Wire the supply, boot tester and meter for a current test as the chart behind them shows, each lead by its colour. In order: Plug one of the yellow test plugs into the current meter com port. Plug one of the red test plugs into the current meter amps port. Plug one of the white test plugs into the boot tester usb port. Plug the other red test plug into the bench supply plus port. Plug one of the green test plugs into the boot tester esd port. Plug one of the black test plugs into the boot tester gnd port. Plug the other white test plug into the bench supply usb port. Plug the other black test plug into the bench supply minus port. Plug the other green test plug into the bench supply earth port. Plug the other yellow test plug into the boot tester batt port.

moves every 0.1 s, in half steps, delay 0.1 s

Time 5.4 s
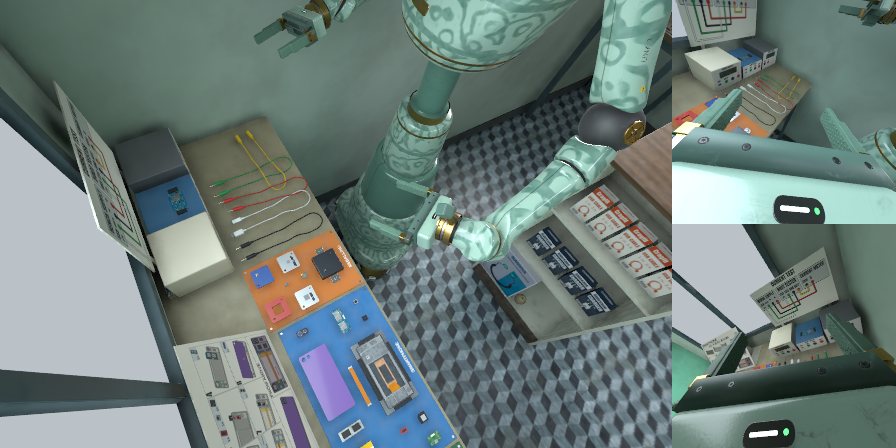C564 R467640432424515437443532576110e560621517 L536666345420529552554497584110e625609356

hold
L506488502
L511468505
L520444508
L530424511
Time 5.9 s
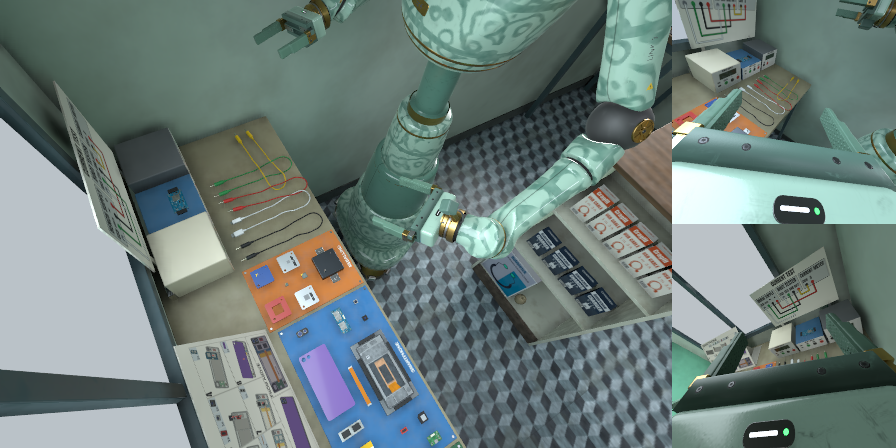C564 R467640432424515437443532576110e560621516 L537661346420530552554497584110e628608356

L536412513
L536404513
L534406512
L532410512e557458511
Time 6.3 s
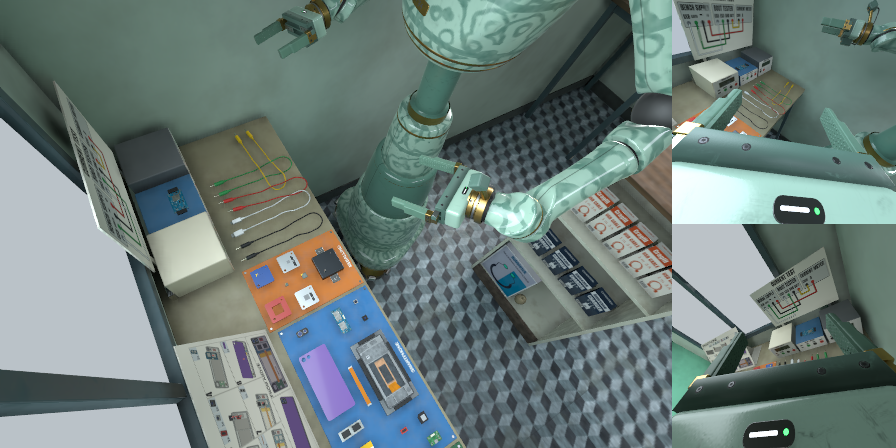C564 R467640432424515437443532576110e560621516 L544643348420530552554497584110e642600356

L528422511
L520442508
L513464506
hold
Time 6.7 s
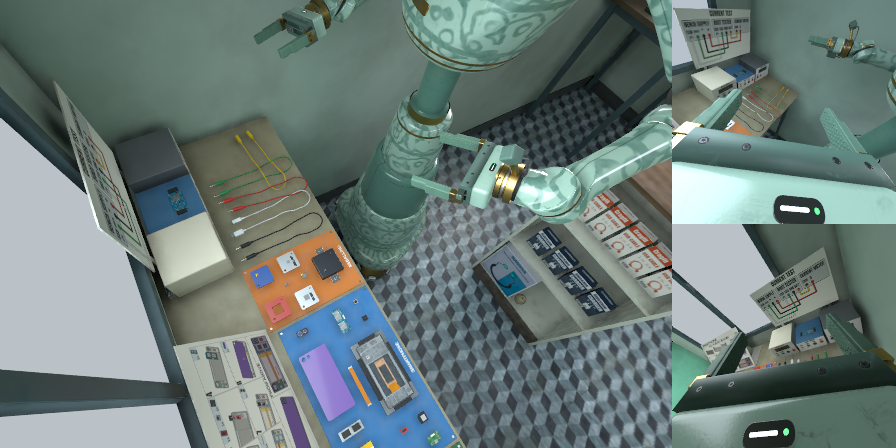C564 R467640432424515437443532576110e560621516 L549629350420530552554497584110e652592357

hold
hold
hold
B501502501
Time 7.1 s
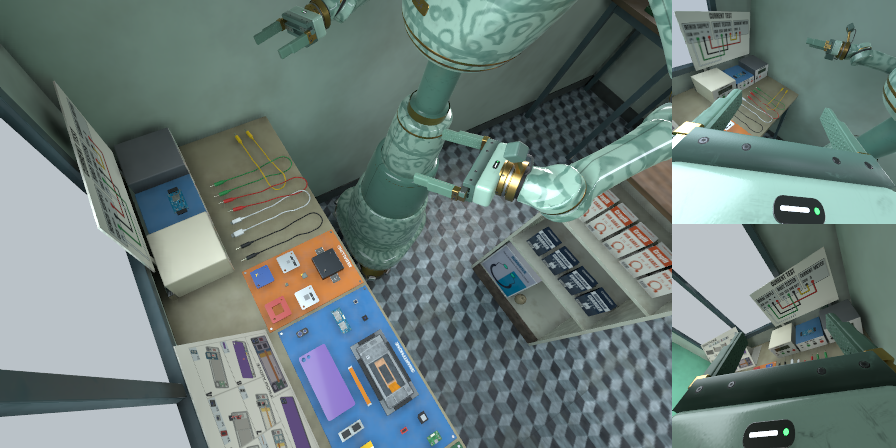C564 R467640432424515437443532576110e560621516 L550628351420529553554497584110e653591358

B504509503
B508518506
B513527509
B517535511
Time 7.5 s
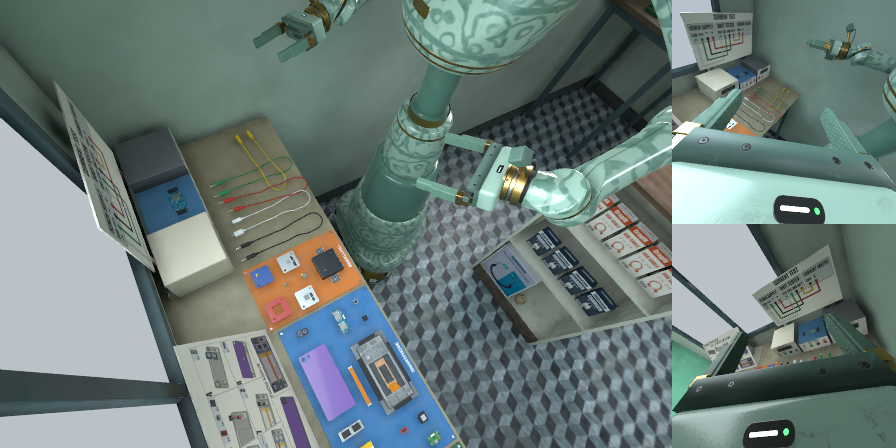C564 R467640427425515436443532575110e559621512 L551628346420529552553497585110e654591354

B520542514
B522548516
B524553518
B526558518
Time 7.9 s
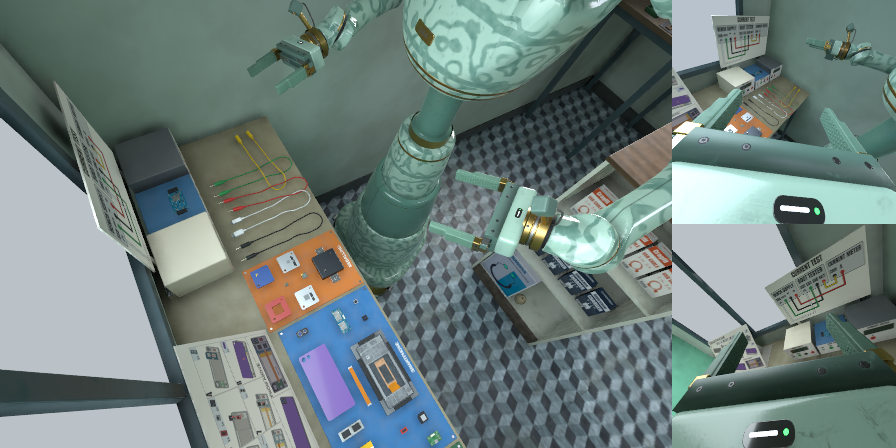C564 R467640401427515433439532573110e556621493 L554628324418529548550497587110e656591339

B527560519
B527561520
B527560520
B527558519
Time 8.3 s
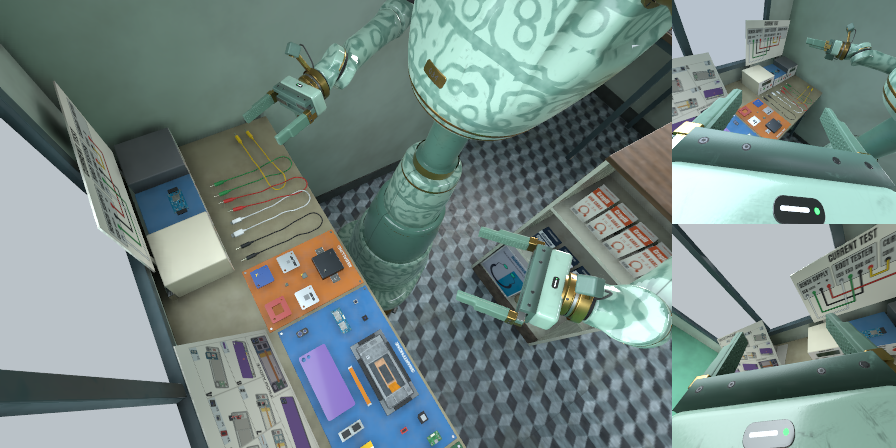C564 R470640366431516429435531570110e553621464 L561628294415529544545497589110e662591316

B525554518
B522549516
B520544514
B517537512
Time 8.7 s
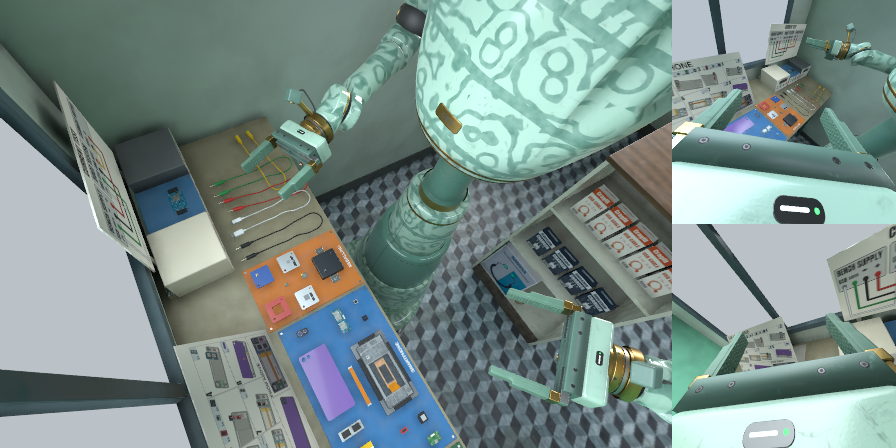C564 R473640336435516426432531566110e551621438 L567628269413529539540497591110e668591295

B513528510
B509520507
B506511503
hold
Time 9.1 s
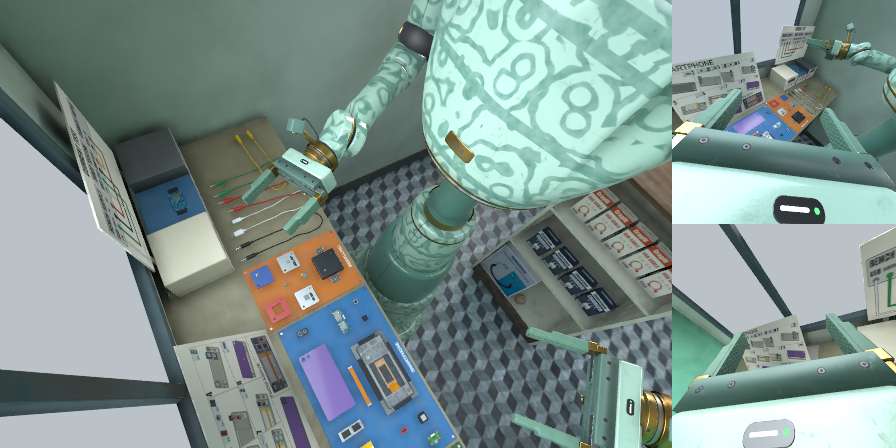C564 R476640321437516424430531565110e551621423 L572628256412529537538497592110e672591284

hold
hold
hold
hold
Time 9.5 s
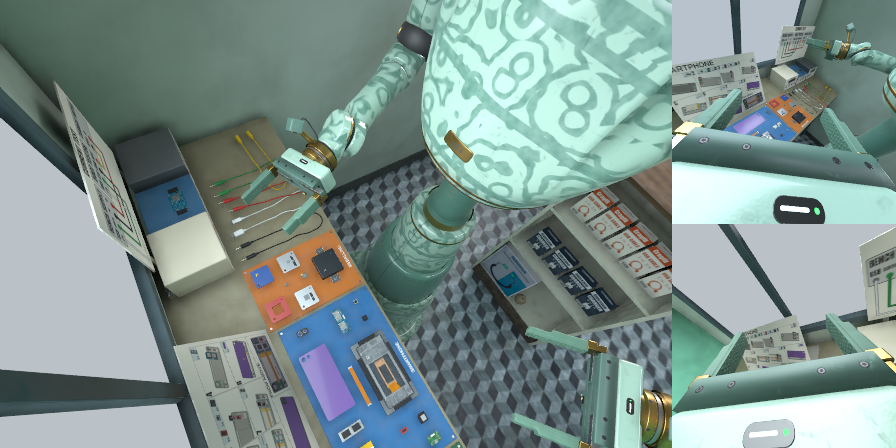C564 R475640322437515424430532564110e551621422 L571628257412529537538497592110e672591283

hold
hold
hold
hold
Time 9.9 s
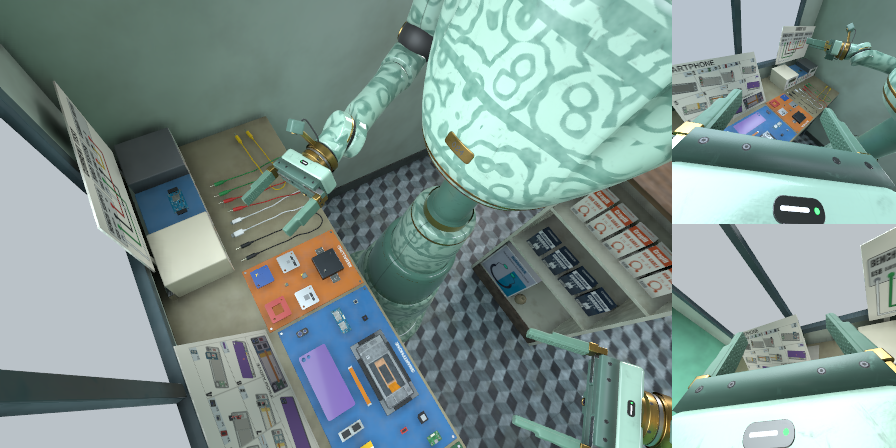C564 R475640322437515424430532564110e551621422 L571628257412529537538497592110e672591283

R500504500 L500504500
R501512498e496512503 L501512498e501510498
R500522500e493524505 L500522500e502520496
R499530502e492534507 L499530502e504530497
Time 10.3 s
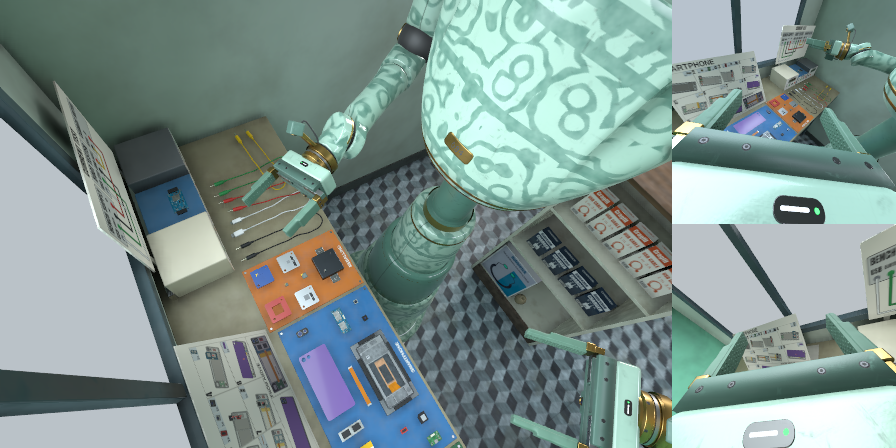C564 R475642322437516424430531564110e551622421 L572630257412529537538497592110e671592283

R499536502e493538505 L499536502e501536498
R500546500e497542501 L500546500e499542497
R500554500e502544496 L500554500e498544499
R500552500e504544497 L500552500e498544499
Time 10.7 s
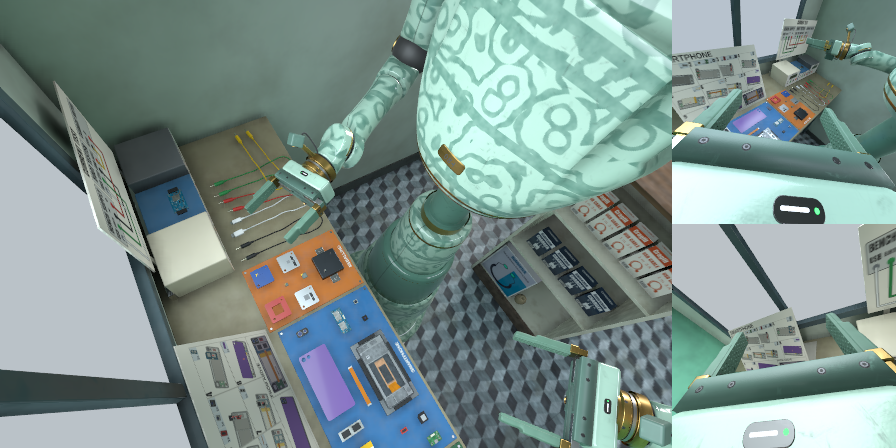C564 R475651322437515424430532564110e550630422 L571639257412529537538497592110e672599282

R500546500e500542500 L500546500e500544500
R502544501e499542502 L500542500e500542500
R501540503e496542503 L500540500e501540498
R499540502e496542503 L500540500e501540498
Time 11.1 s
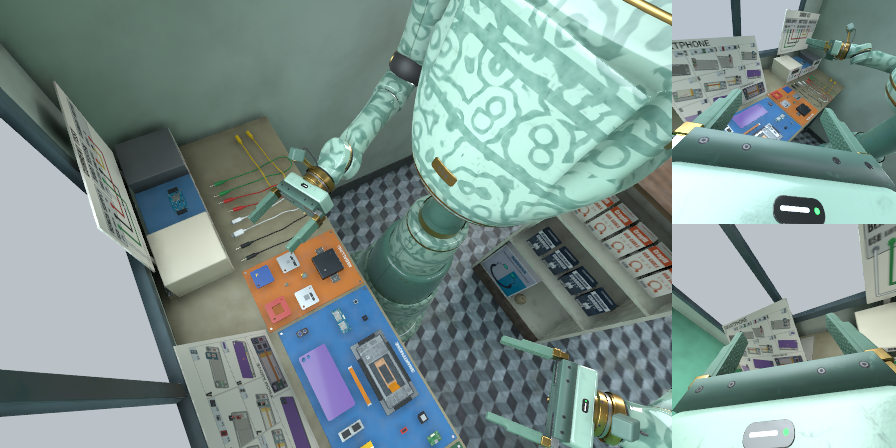C564 R475661322437515424430532564110e550639422 L571649257412529537538497592110e671608282

R500540500e494542503 L500540500e503540499
R500542500e496542503 L500542500e500542500
R500542500e496542503 L500540500e500540500
R500544500e498542499 L502542501e500540500
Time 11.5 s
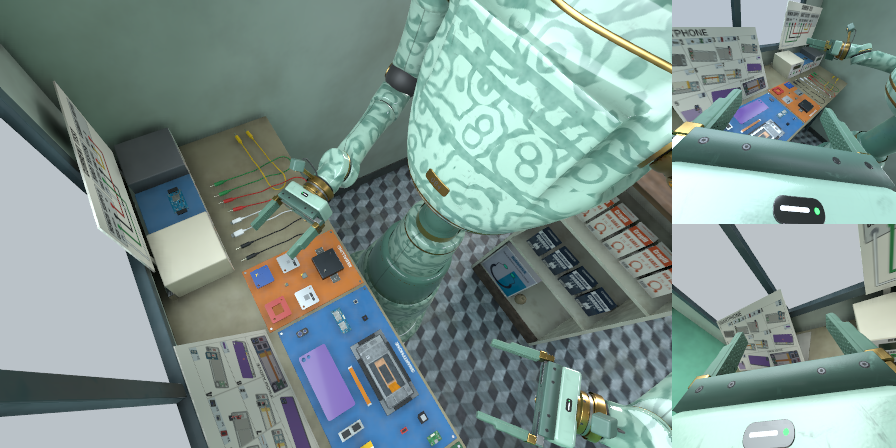C564 R475670322437515424430532564110e549648422 L571658257412529537538497592110e671617282

R500542500e497542501 L502542501e501540498
R500540500e496542503 L500542500e501540498
R500542500e497542501 L500542500e500542500
R500542500e497542501 L499540502e500542500
